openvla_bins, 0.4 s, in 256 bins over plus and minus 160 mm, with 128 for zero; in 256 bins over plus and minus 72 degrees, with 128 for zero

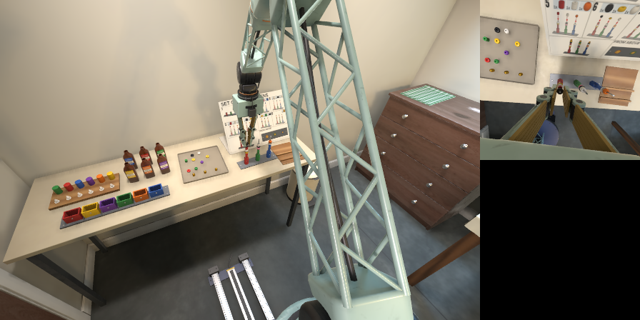R 35 -96 1069, 0 75 66, 94 -23 25, 17. Camera 803, 0 -74 -67

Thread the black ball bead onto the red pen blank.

128 133 132 128 128 128 46
